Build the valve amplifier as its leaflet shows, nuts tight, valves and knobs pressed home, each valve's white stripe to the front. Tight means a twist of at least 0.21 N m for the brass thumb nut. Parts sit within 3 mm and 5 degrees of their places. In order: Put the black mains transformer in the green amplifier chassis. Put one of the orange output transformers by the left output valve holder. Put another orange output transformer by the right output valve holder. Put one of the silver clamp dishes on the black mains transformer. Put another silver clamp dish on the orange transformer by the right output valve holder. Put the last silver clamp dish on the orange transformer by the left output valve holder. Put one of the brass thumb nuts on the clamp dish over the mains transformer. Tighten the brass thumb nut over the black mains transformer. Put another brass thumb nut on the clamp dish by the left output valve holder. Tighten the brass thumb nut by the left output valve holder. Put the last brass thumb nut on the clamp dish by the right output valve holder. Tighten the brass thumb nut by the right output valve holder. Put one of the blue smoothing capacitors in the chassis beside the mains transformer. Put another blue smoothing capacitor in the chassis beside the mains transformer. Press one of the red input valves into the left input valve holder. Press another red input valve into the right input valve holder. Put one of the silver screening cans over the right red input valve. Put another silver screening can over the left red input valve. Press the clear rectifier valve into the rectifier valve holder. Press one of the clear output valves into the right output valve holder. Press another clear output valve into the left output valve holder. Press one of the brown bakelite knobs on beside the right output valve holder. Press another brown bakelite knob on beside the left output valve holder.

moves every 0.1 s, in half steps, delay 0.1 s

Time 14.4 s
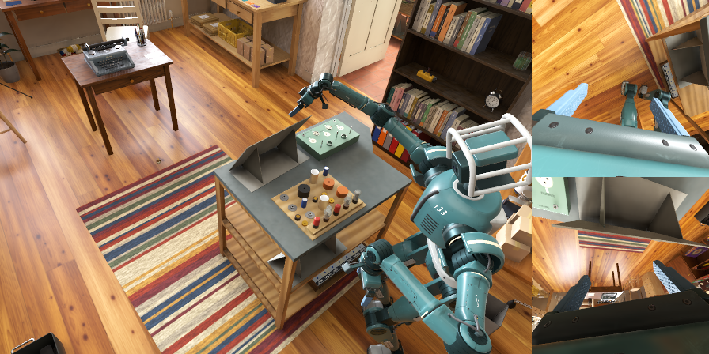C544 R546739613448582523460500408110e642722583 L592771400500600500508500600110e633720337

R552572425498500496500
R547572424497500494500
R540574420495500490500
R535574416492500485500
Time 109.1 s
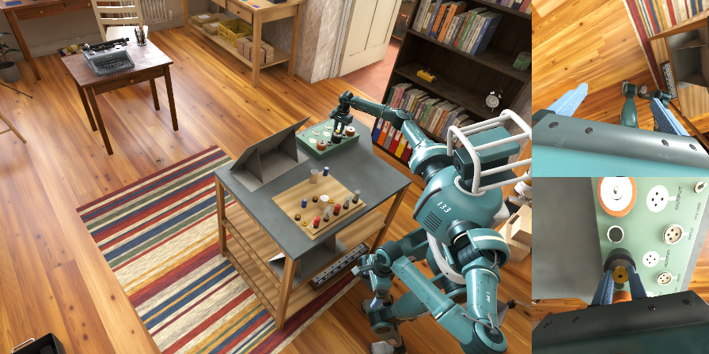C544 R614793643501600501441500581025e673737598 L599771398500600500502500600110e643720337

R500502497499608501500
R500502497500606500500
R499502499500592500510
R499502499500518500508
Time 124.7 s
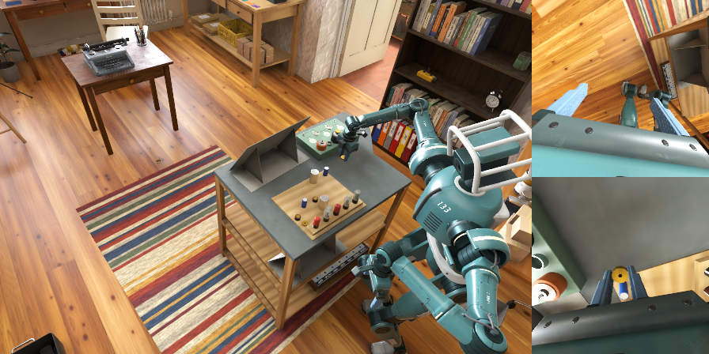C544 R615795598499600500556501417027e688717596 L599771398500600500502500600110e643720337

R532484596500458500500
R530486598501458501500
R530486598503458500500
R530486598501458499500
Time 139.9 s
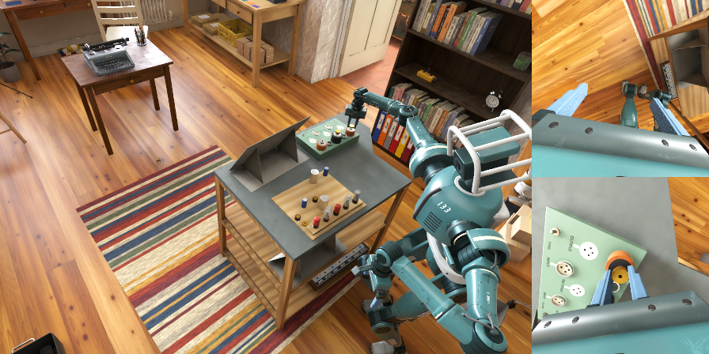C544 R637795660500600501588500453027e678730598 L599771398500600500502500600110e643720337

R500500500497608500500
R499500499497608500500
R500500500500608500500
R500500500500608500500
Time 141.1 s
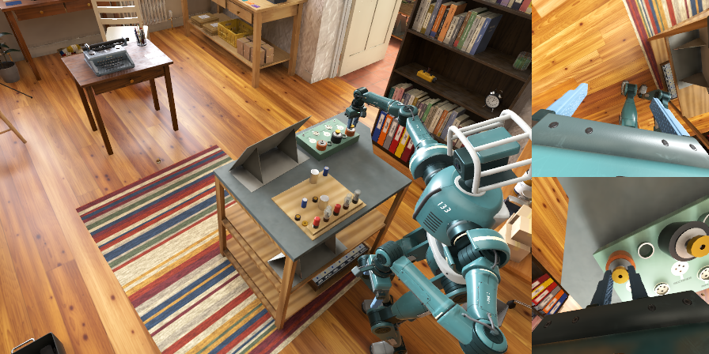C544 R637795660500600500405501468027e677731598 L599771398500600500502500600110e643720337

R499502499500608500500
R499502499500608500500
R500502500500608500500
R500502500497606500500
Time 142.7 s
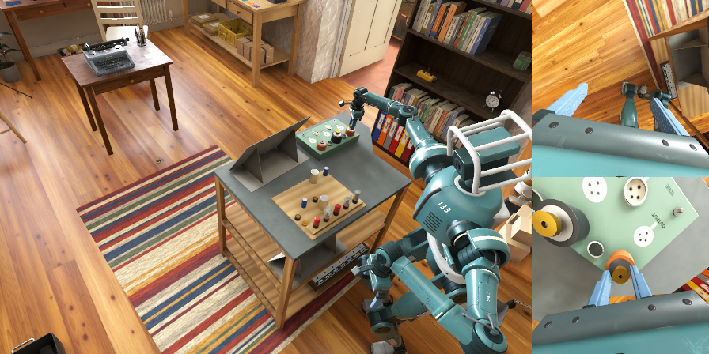C544 R637795660501600500488500599034e677731598 L599771398500600500502500600110e643720337

R501500501500392500500
R500500500500392500500
R500500500500392500500
R500498500501394501500
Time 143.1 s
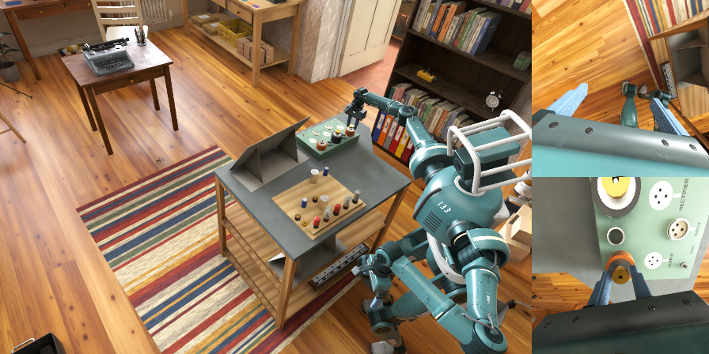C544 R637796660500600500420500560034e678730598 L599771398500600500502500600110e643720337

R499500501501394501500
R500500500500392500500
R500500500500392500500
R500500500501392501500
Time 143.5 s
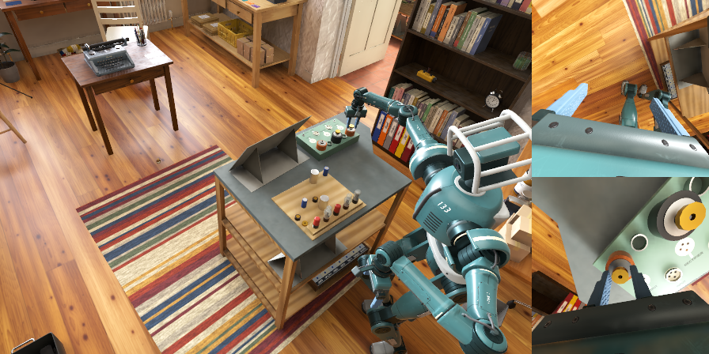C544 R637796660500600500404500474034e678731598 L599771398500600500502500600110e643720337

R500500500501392501500
R500500500500394500500
R500500500500394500500
R500500500500392500500
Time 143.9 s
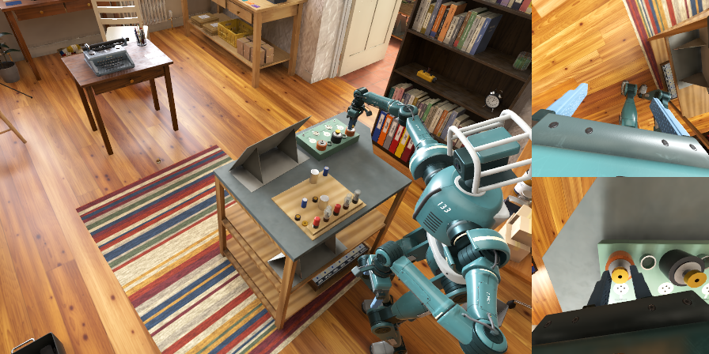C544 R637796660500600500452500412034e678730598 L599771398500600500502500600110e643720337

R500500500501392501500
R500502500501392501500
R500500500500392500500
R500500500500394500500
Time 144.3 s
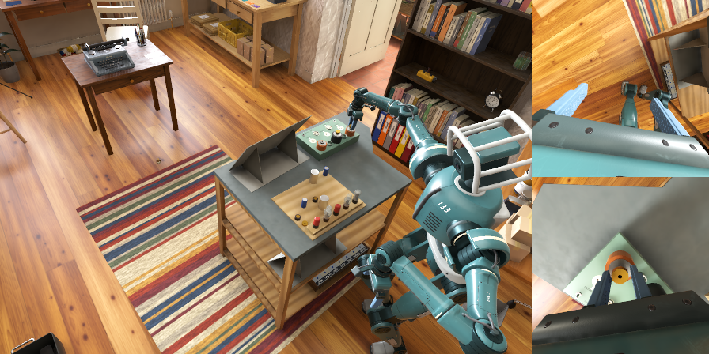C544 R637796660500600501521501402034e678730598 L599771398500600500502500600110e643720337

R500500500500394500500
R500500500500392500500
R500500500501392501500
R500500500501392501500
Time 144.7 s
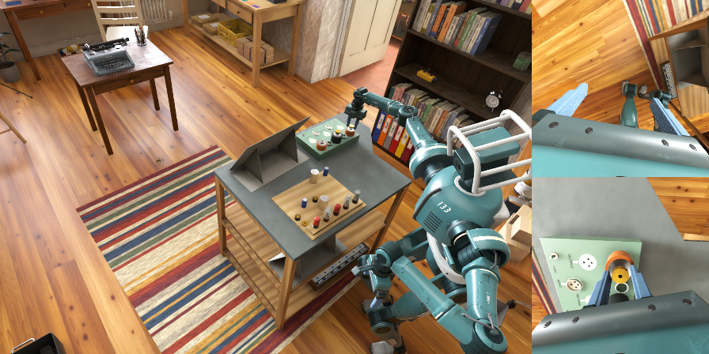C544 R637796660500600500590500456034e678730598 L599771398500600500502500600110e643720337

R500498500500392500500
R500500500500400500500
R500502500500438500500
R500500500500478500500
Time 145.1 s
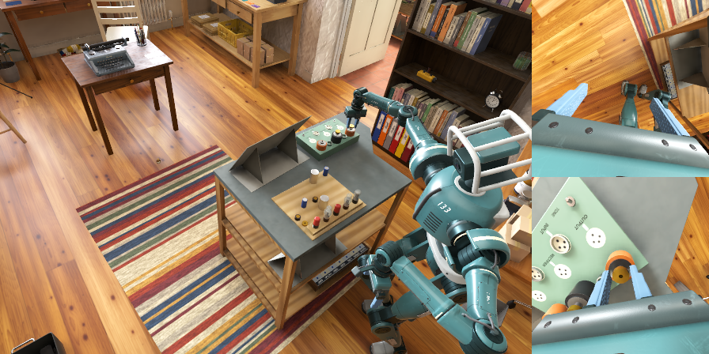C544 R637796660500600500596500529034e678731598 L599771398500600500502500600110e643720337

hold
hold
R500500500500546500484
R500500500500590500500
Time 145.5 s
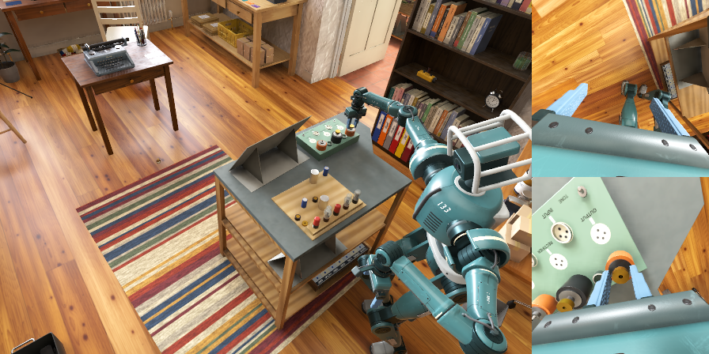C544 R637796660500600500596500529034e677731598 L599771398500600500502500600110e643720337

R500500500500606500500
R499500499499608499500
R500500500499608499500
R500500500500608500500
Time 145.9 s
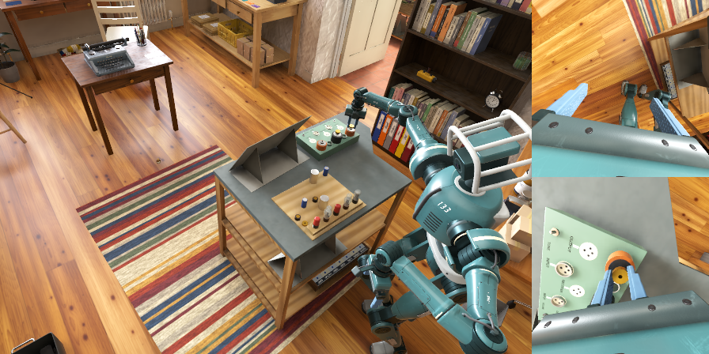C544 R637796660501600500588499452025e677731598 L599771398500600500502500600110e643720337

R500500500500608500500
R499500499500608500504
R499500499500606500500
R499500499500606500500
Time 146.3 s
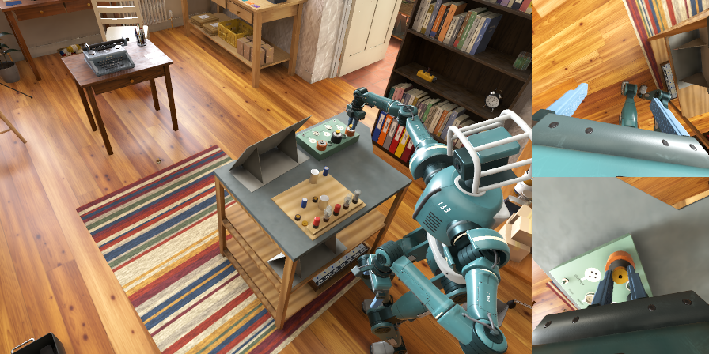C544 R637796660500600500526500403025e678730598 L599770398500600500502500600110e643720337

R500500500499608499500
R500500500499608499500
R500500500500608500500
R499500499500608500500
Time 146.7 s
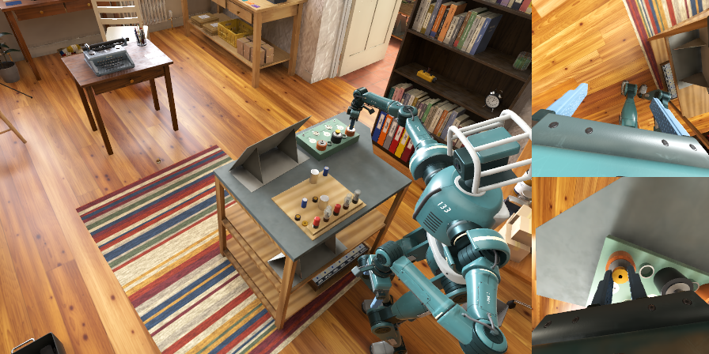C544 R637796660501600500457501410025e677731598 L599771398500600500502500600110e643720337

R499500499500608500500
R499500499500608500500
R500500500500608500500
R500502500500608500500
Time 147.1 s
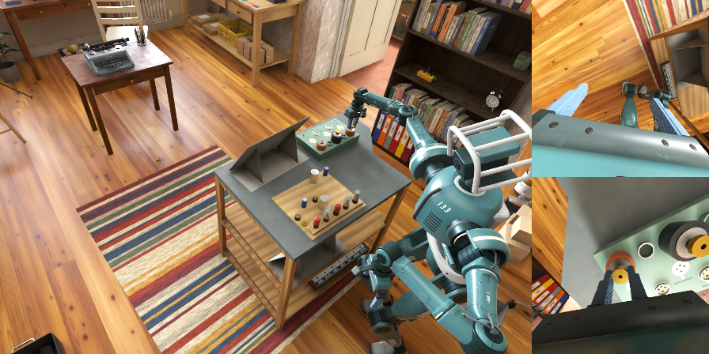C544 R637796660501600501405501469025e678730598 L599770398500600500502500600110e643720337

R500502500500608500500
R499502499499608501500
R499502499499608501500
R499502499497606500500
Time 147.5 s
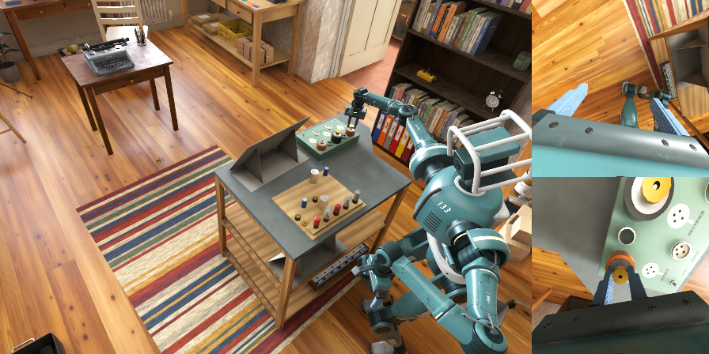C544 R637796660500600501417500556025e678729598 L599771398500600500502500600110e643720337

R499502499499606499500
R500502500500608500500
R500502500500608500500
R500502500500608500500
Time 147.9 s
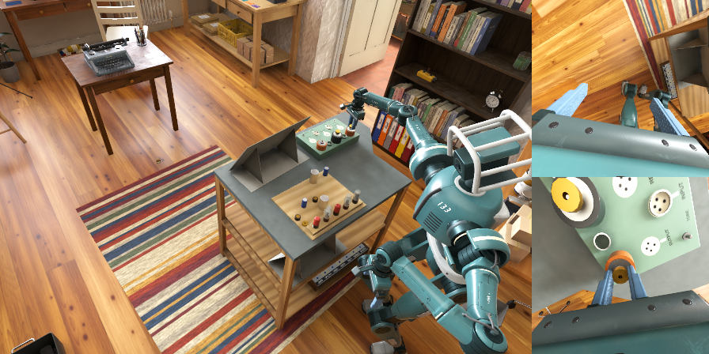C544 R637796660500600501483499599025e677730598 L599771398500600500502500600110e643720337

R499502499499608501500
R499502499499594501510
R499502499500518500508
R500500500500438500500
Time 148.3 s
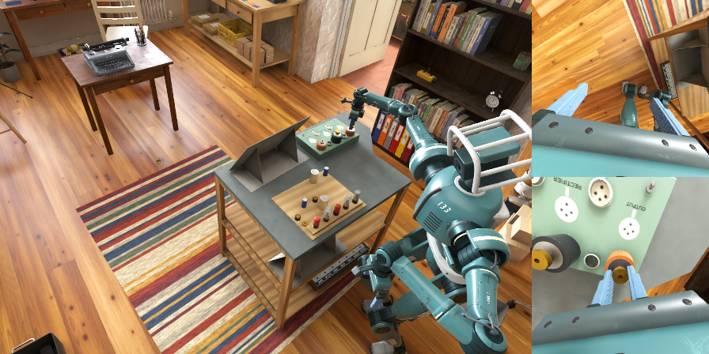C544 R637796660500600501549499587033e677729598 L599771398500600500502500600110e643720337

R500498500499400501500
R501500501500392500500
R501500501500392500500
R500500500500392500500
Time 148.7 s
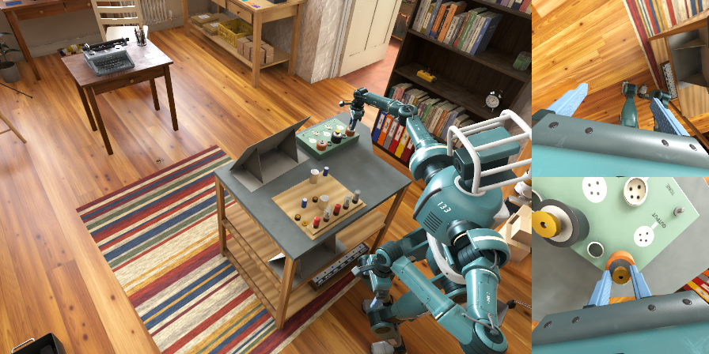C544 R637796660500600500479500598033e677730598 L599771398500600500502500600110e643720337

R500500500501392501500
R500500500501392501500
R500498500500392500500
R499500501500394500500
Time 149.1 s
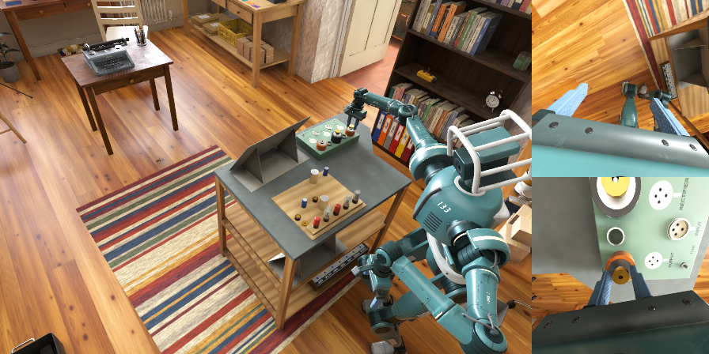C544 R637796660500600500420500560033e677729598 L599771398500600500502500600110e643720337

R499500501501394501500
R500500500501392501500
R500500500500392500500
R500500500500392500500
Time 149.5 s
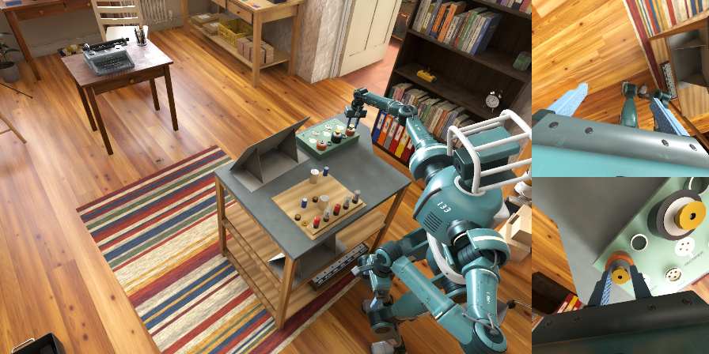C544 R637796660500600500401500484033e677730598 L599771398500600500502500600110e643720337

R500502500501392501500
R500500500501392501500
R500498500500394500500
R500500500500394500500
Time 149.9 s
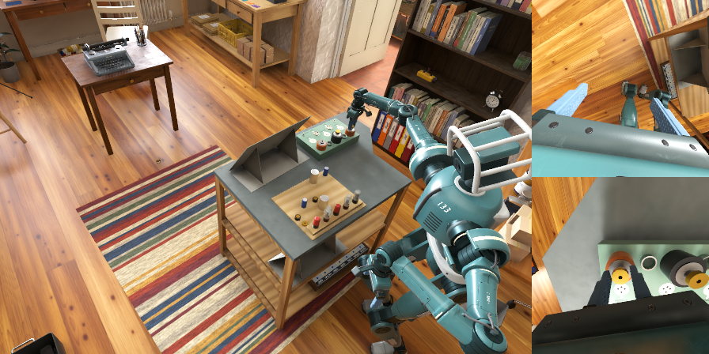C544 R637796660500600500444500417033e677730598 L599771398500600500502500600110e643720337

R500500500501392501500
R500500500501392501500
R500500500500392500500
R500502500500392500500
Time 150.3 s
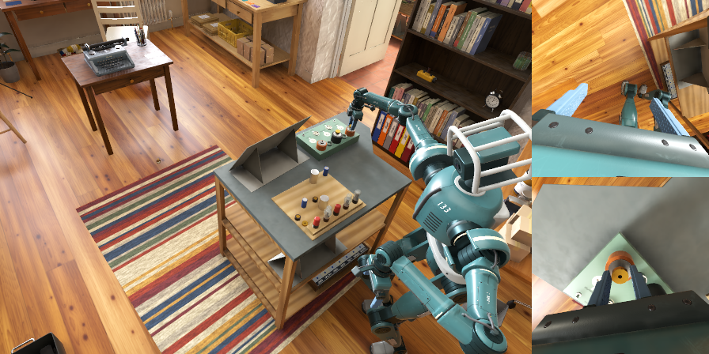C544 R637796660500600501530501405033e677730598 L599771398500600500502500600110e643720337

R500500500500394500500
R500498500500394500500
R500500500500392500500
R500502500501392501500
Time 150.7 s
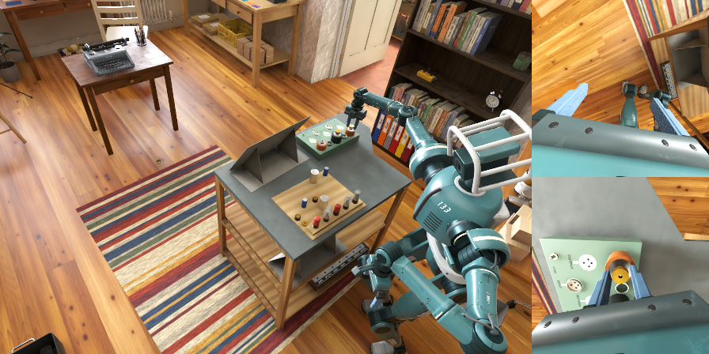C544 R637796660500600500590500456033e677731598 L599771398500600500502500600110e643720337

R500500500501392501500
R500498500500400500500
R500500500500438500500
R500502500500478500500
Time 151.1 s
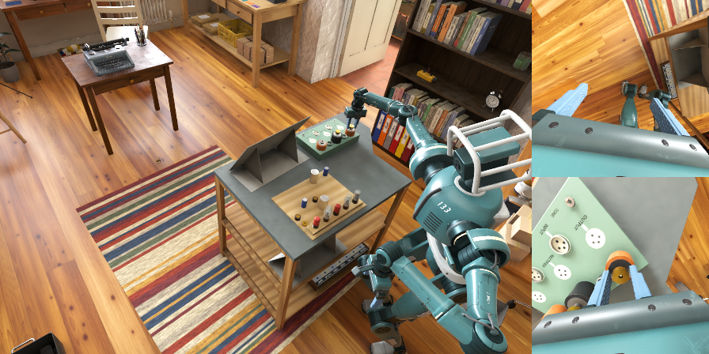C544 R636796660500600500596500529033e677731598 L599771398500600500502500600110e643720337

hold
hold
R500500500500544500485
R500500500500588500500
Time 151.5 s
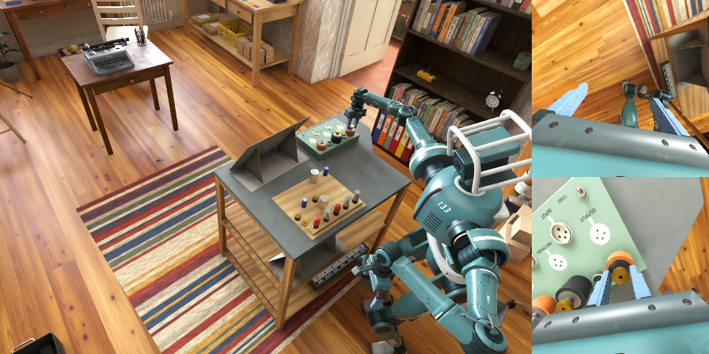C544 R637796660500600500595500532033e677731598 L599771398500600500502500600110e643720337

R500500500500606500500
R499500499500606500500
R500500500499606499500
R500500500497606500500
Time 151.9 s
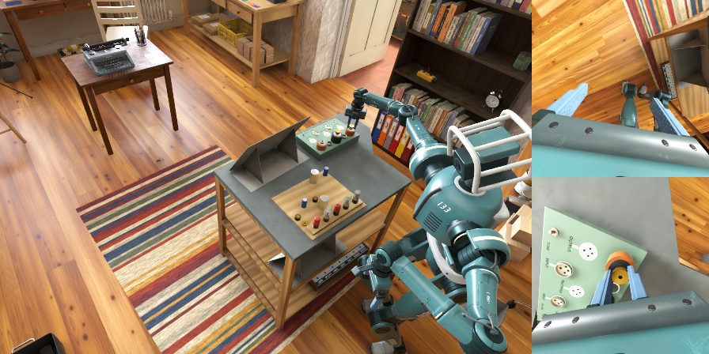C544 R637796660501600501588500453026e677731598 L599770398500600500502500600110e643720337

R499500499500606500500
R499500499500606500500
R499500499500606500500
R500500500500606500500
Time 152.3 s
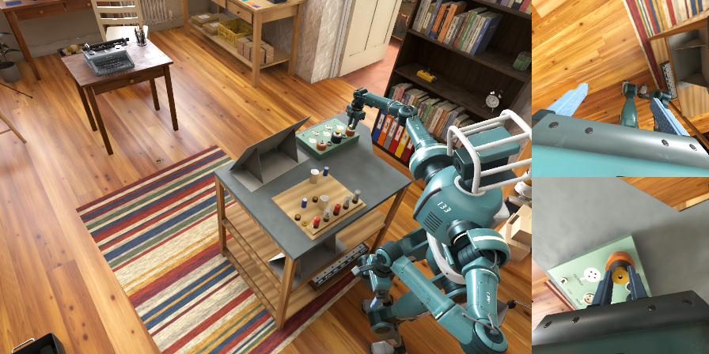C544 R637796660500600500528500404026e677730598 L599770398500600500502500600110e643720337

R500500500500606500500
R500500500500606500500
R499500499500606500500
R499500499499606499500
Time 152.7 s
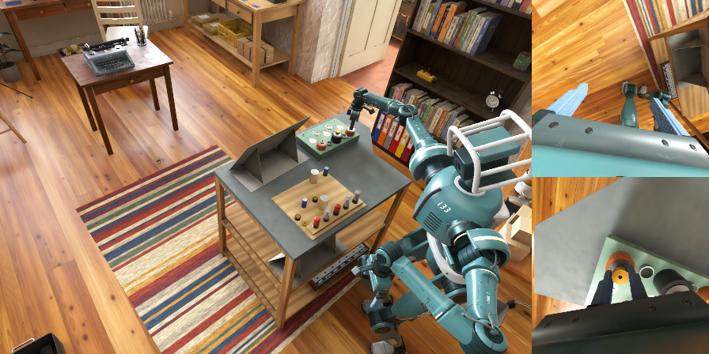C544 R637796660500600501451501413026e677729598 L599771398500600500502500600110e643720337

R499500499497606500500
R500500500500606500500
R500500500500604500500
R500500500500602500500
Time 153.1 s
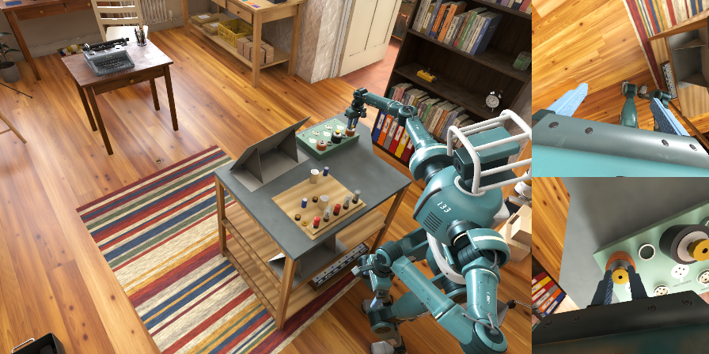C544 R637796660501600500407501464026e677730598 L599771398500600500502500600110e643720337

R499500499500586500500
R500500500500566500500
R500500500500556500500
R500500500500554500500
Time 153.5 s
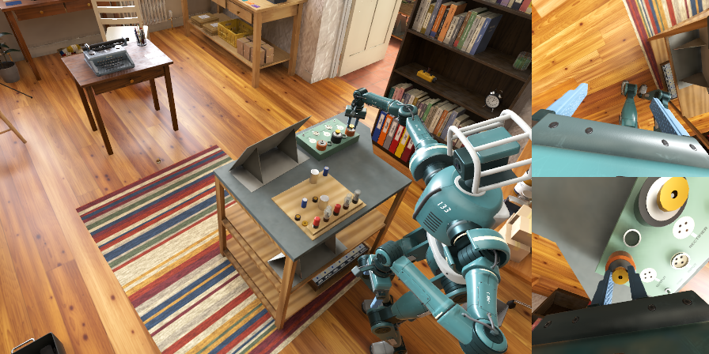C544 R637796660500600501405500532026e677730598 L599771398500600500502500600110e643720337

R500500500500554500500
R500500500500556500500
R500500500500556500500
R500500500500554500500
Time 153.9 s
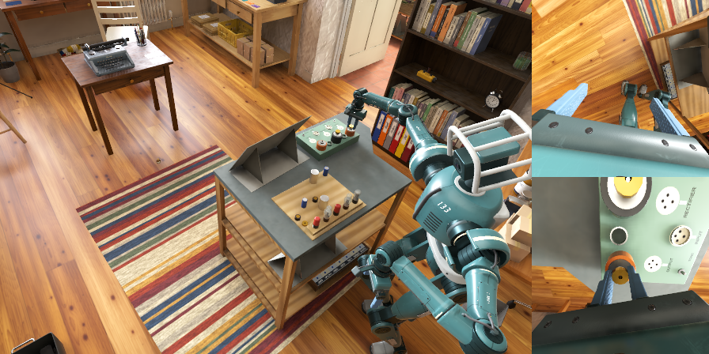C544 R637796660500600501423500564026e677729598 L599771398500600500502500600110e643720337

R500500500500554500500
R500500500497556500500
R500500500497556500500
R500500500500556500500
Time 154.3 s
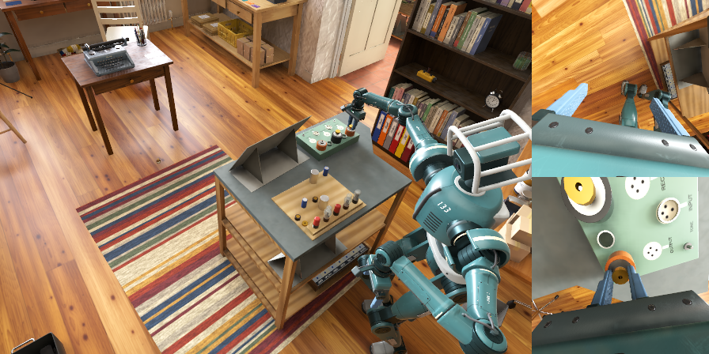C544 R637796660500600500460500592026e677731598 L599771398500600500502500600110e643720337

R500500500500556500500
R500500500500552500500
R500500500500540500500
R500500500500498500500
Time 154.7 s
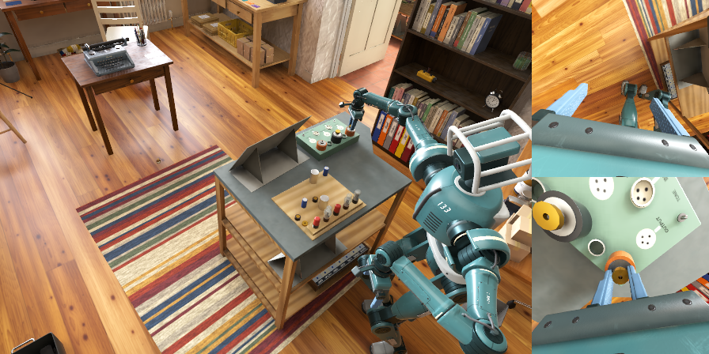C544 R637796660500600500494500600026e677730598 L599771398500600500502500600110e643720337

hold
hold
R500500500500500500504
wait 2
R500500500500510500500
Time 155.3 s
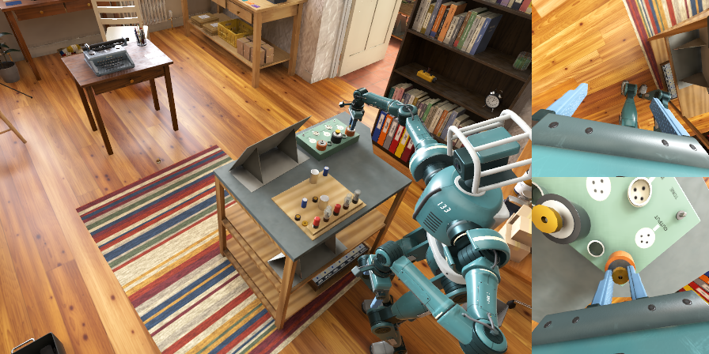C544 R637796660500600500493500600025e677730598 L599771398500600500502500600110e643720337

R500500500500524500500
R500500500500532500500
R500500500500534500500
R500500500500526500500
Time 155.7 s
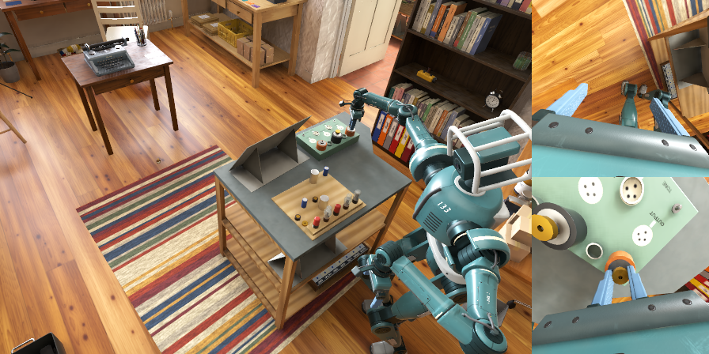C544 R637796660500600500506500600025e677730598 L599771398500600500502500600110e643720337

R500500500500514500500
hold
hold
R500500500500512500500
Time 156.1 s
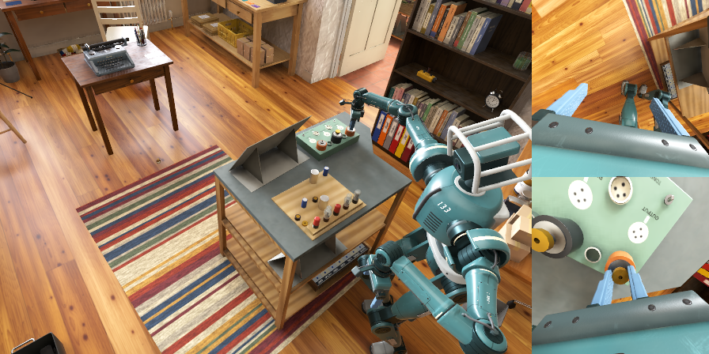C544 R637796660500600501517499599026e677729598 L599771398500600500502500600110e643720337

R500500500500520500500
R500500500500516500500
hold
hold
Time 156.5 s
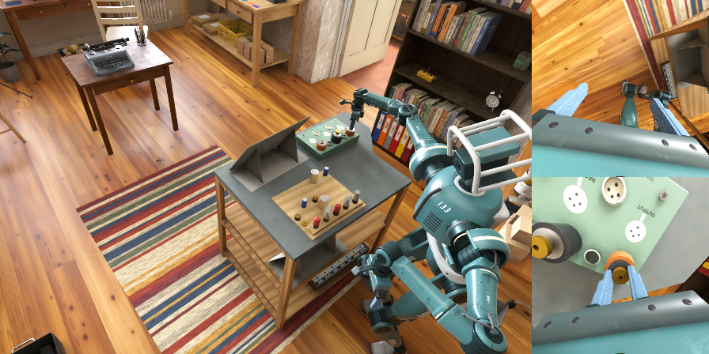C544 R637796661500600501526499597027e677729598 L599771398500600500502500600110e643720337

R500500500500514500500
R500500500499524499500
R500500500499518499490
hold
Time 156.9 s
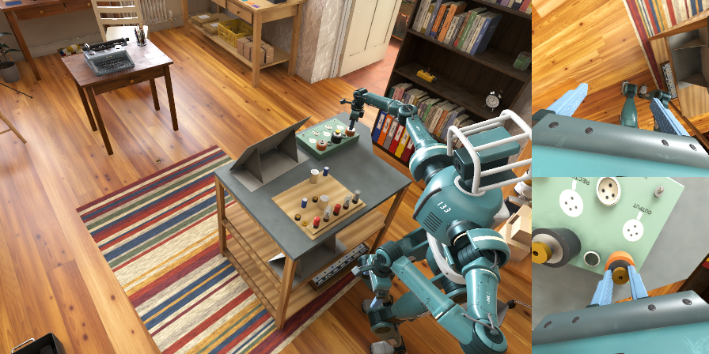C544 R637796661500600500534499594027e677730598 L599771398500600500502500600110e643720337

hold
hold
hold
R500500500500512500500
R501500499500522500500
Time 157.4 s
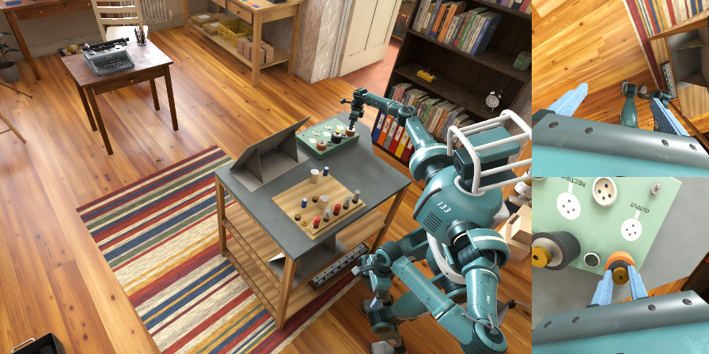C544 R637796661501600500537500593027e677731598 L599771398500600500502500600110e643720337

R501500499500526500500
R500500500500524500500
R500500500500516500500
hold
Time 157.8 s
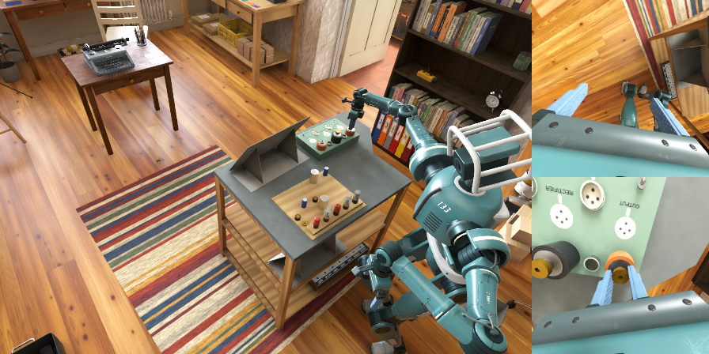C544 R637796661500600501552499585027e677730598 L599771398500600500502500600110e643720337

hold
R500500500499500501510
R500500500499500501508
hold
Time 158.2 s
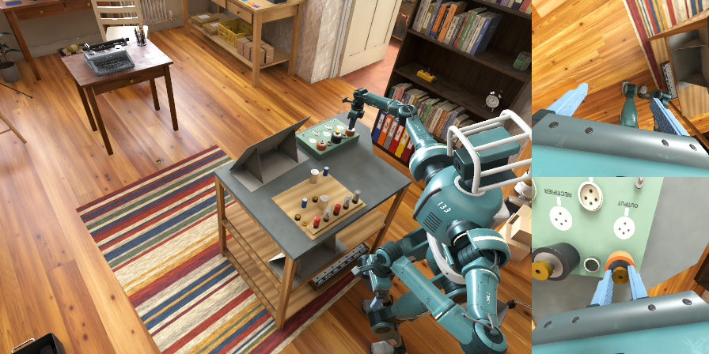C544 R637796661500600500553500585031e677730598 L599771398500600500502500600110e643720337

hold
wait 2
R500474500500494500500
R500446500501488499500
R499420499501478499500
